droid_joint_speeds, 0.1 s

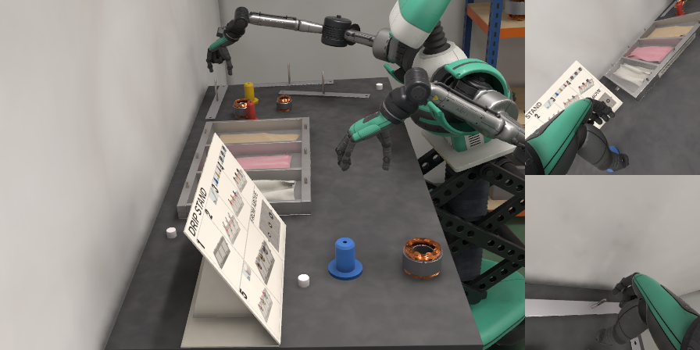R joints 114 54 -86 48 65 -71 36, 684 -561 131, 1 0 -100, 76 -65 0, 47, tips 15 3 125, 15 88 126, 6 44 75, -10 40 66, -21 39 60. L joints 128 102 -81 111 107 -85 -13, 419 432 198, 0 0 -100, -90 44 -1, 71, tips 15 -4 125, 22 -89 126, 4 -90 126, -13 -90 122, -27 -92 108. Torso joints 144. Base. Camera 769 1659 845, -8 -88 -46, -99 13 -7

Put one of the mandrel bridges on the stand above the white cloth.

[-0.02, -0.11, 0.03, -0.24, 0.02, 0.09, -0.12, 0.62, 0.000, 0.033, 0.000, 0.000, -0.033, 0.000, 0.000, 0.000, 0.000, 0.000, 0.000, 0.000, 0.000, 0.000, 0.000, 0.00, 0.00, 0.00, 0.00, 0.00, 0.00, 0.00, 0.27, 0.000, 0.000, 0.000, 0.000, 0.000, 0.000, 0.000, 0.000, 0.000, 0.000, 0.000, 0.000, 0.000, 0.000, 0.000, 0.000, 0.000, 0.000, 0.00]
